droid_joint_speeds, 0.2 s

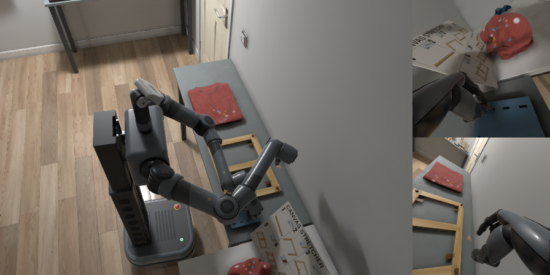R joints 73 56 -57 90 100 -64 -21, 647 -103 254, 0 0 -100, 41 91 0, 18, tips 17 22 123, 26 70 125, 6 44 75, -13 40 67. L joints 64 -1 -75 74 41 -55 33, 486 -289 70, 0 0 -100, -52 85 0, 0, tips 17 -37 123, 24 -52 124, 6 -44 65, -13 -42 58. Torso joints 662. Base. Camera 133 -909 1575, 12 60 -79, 98 -18 2

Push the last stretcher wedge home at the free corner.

[0.00, 0.00, 0.00, 0.00, 0.00, 0.00, 0.00, 0.81, 0.000, 0.000, 0.000, 0.000, 0.000, 0.000, 0.000, 0.000, 0.000, 0.000, 0.000, 0.000, 0.10, 0.13, 0.18, 0.28, 0.07, -0.32, 0.07, 1.00, 0.000, 0.000, 0.000, 0.000, 0.000, 0.000, 0.000, 0.000, 0.000, 0.000, 0.000, 0.000, 0.000, 0.000, 0.000, 0.00]
